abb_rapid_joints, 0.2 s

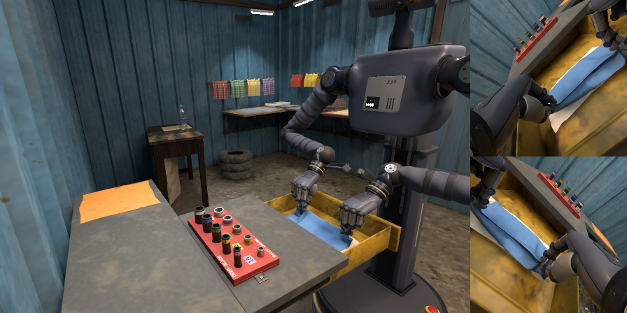R joints 13 43 -72 127 -25 -72 73, 366 -104 748, 25 0 -97, 95 17 24, 0, tips 17 33 123, 23 48 124, 7 44 124, -10 43 56, -22 41 51. L joints 17 39 -77 125 -24 -75 75, 365 80 746, 25 -1 -97, -95 19 -24, 0, tips 16 -40 123, 23 -50 126, 5 -38 120, -10 -43 56, -22 -42 51. Torso joints 683. Base. Camera 973 496 1207, -47 -84 -29, -86 50 -5
T_ROB_R: MoveAbsJ [12.6,42.6,-71.8,126.9,-24.7,-71.9,72.8], vmax, fine, tool0;
T_ROB_R: g_MoveTo 0.0;
T_ROB_R: Set_thumb [17.0,33.5,123.5];
T_ROB_R: Set_index [23.3,48.1,124.1];
T_ROB_R: Set_middle [7.0,44.5,124.4];
T_ROB_R: Set_ring [-10.0,43.4,55.6];
T_ROB_R: Set_little [-21.7,41.5,50.9];
T_ROB_L: MoveAbsJ [17.3,39.4,-77.3,125.3,-24.5,-74.7,74.6], vmax, fine, tool0;
T_ROB_L: g_MoveTo 0.0;
T_ROB_L: Set_thumb [16.2,-40.1,123.0];
T_ROB_L: Set_index [23.5,-50.1,125.6];
T_ROB_L: Set_middle [5.0,-37.8,120.4];
T_ROB_L: Set_ring [-9.8,-43.5,55.5];
T_ROB_L: Set_little [-21.7,-41.6,50.8];
Set_torso [682.8];
Set_base [0.0,0.0,0.0];

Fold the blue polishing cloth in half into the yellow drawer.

T_ROB_R: MoveAbsJ [11.4,42.5,-72.3,126.3,-26.5,-71.4,73.7], vmax, fine, tool0;
T_ROB_R: Set_thumb [16.9,50.4,117.1];
T_ROB_R: Set_index [21.6,42.1,120.8];
T_ROB_R: Set_middle [4.8,37.3,120.4];
T_ROB_R: Set_ring [-10.2,43.7,55.3];
T_ROB_R: Set_little [-21.3,41.5,50.9];
T_ROB_L: MoveAbsJ [16.1,39.4,-77.9,124.8,-26.2,-74.2,75.5], vmax, fine, tool0;
T_ROB_L: Set_thumb [17.6,-56.0,116.5];
T_ROB_L: Set_index [19.8,-37.5,120.6];
T_ROB_L: Set_middle [5.0,-37.0,119.4];
T_ROB_L: Set_ring [-10.1,-43.1,55.6];
T_ROB_L: Set_little [-21.0,-40.8,51.3];
Set_base [-0.2,0.0,0.0];
